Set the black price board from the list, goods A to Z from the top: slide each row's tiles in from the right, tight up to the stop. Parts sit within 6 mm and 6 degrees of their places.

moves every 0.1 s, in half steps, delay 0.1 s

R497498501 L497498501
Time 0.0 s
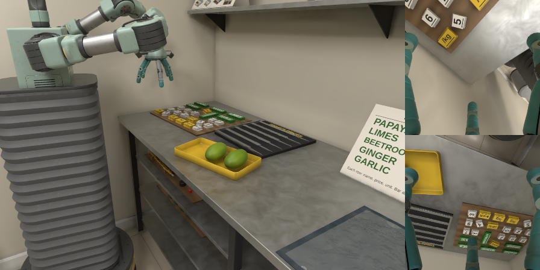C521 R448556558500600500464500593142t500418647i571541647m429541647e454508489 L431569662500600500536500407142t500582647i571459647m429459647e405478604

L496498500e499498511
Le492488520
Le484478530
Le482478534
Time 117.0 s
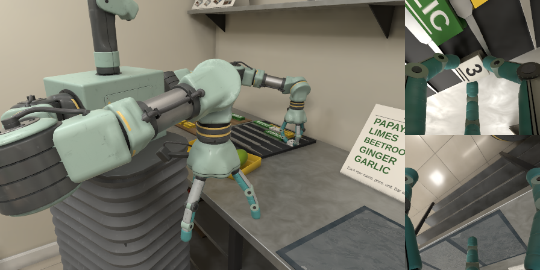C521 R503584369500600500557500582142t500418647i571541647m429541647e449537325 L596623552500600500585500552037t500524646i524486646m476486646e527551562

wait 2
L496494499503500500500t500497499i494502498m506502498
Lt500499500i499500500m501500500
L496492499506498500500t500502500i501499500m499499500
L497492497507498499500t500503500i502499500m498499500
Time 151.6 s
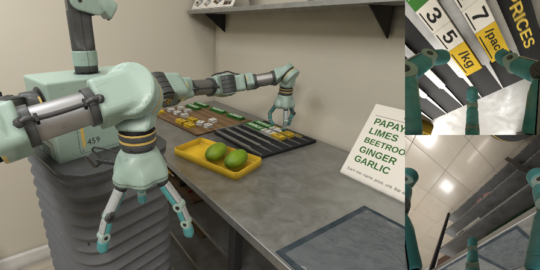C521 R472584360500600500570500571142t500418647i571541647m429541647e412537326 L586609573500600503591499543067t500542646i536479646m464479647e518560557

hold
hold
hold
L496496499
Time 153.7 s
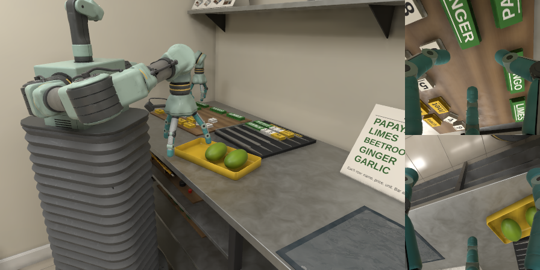C521 R481584459500600500530500595142t500418647i571541647m429541647e443537400 L485608700500600500565500576067t500542646i536479646m464479647e431560655

hold
hold
hold
hold
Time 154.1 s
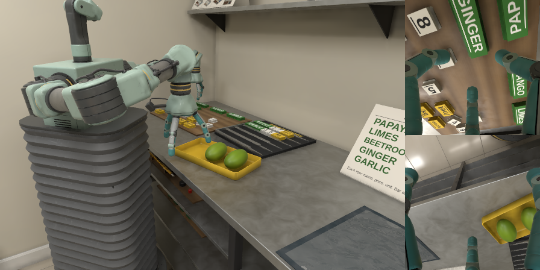C521 R482585458499600500529500596142t500418647i571541647m429541647e443537400 L484608699500600500564500577067t500542646i536479646m464479647e431560655

hold
hold
hold
hold
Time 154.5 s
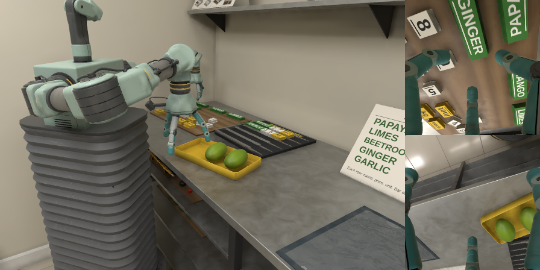C521 R481584459500600500529500596142t500418647i571541647m429541647e443537400 L483608701500600500564500577067t500542646i536479646m464479647e430560655

hold
hold
hold
L488506511500514500500t500499500i499501500m501501500
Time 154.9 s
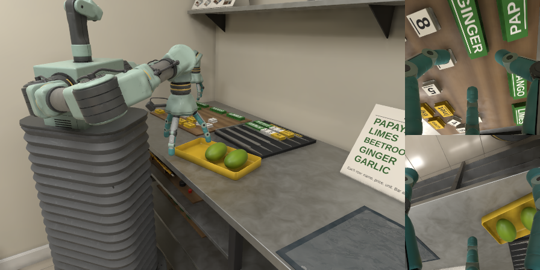C521 R481584459500600500529500596142t500418647i571541647m429541647e443537400 L483608700500600500564500577067t500542646i536479646m464479647e431560655

L481514523500528500500t500496499i495503499m506504499
L479522524500536500500t500498500i498501500m502502500
L486520516500534500500t500497500i497502500m504502500
L492512506t500500501i501500501m499499501
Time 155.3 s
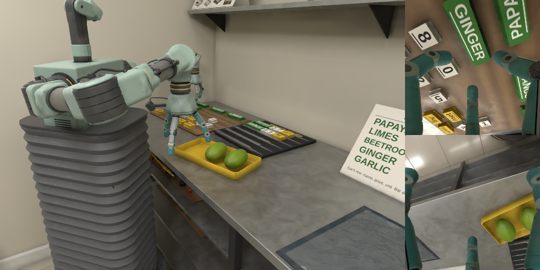C521 R481584459500600500529500596142t500418647i571541647m429541647e443537400 L481611704500600500575500566061t500539646i533481646m467481646e431560655

L494504501502510499500m499499500
hold
hold
hold
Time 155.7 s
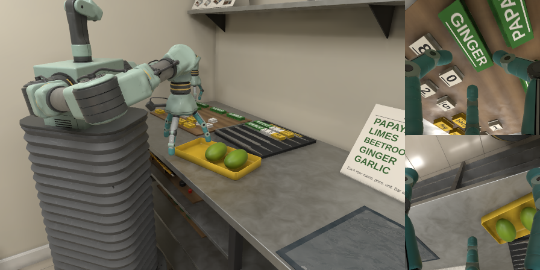C521 R481584459500600500529500596142t500418647i571541647m429541647e443537400 L481613704500600500580500561062t500539647i534481647m466481647e431560655

L496496497
hold
L495506498
L492526502
L490546503497500499500
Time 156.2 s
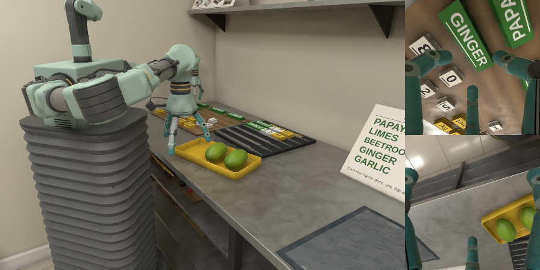C521 R481584459500600500529500596142t500418647i571541647m429541647e443537400 L480614705500600500579500561062t500539647i534481647m466480646e431561655

L490554503
L493546499
L495534498
L496518497
